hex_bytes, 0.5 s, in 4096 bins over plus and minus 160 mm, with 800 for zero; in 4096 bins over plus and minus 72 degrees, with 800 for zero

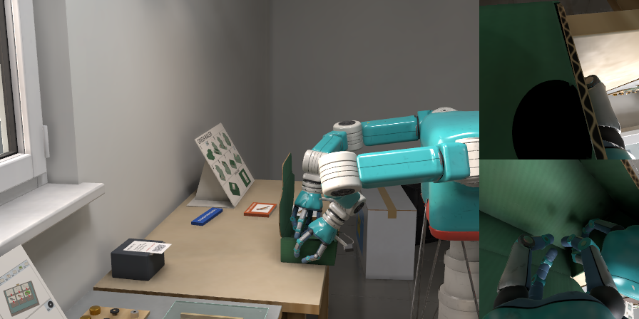R 185 592 1693, -17 98 -9, -35 -15 -92, 85, tips 0 -20 123, 13 0 123, 0 78 119, -13 0 123. L 172 636 1616, -63 78 0, 40 32 -86, 24, tips 0 18 123, 23 0 120, 0 -20 123, -18 0 122. Base. Camera 1410, 0 21 98, 100 1 0

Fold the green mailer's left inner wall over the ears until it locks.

8008008008008008007278008008008008008008008008008008008007E27F47D3800800800C3F80080580D86E80082080080680D80480080C800800800
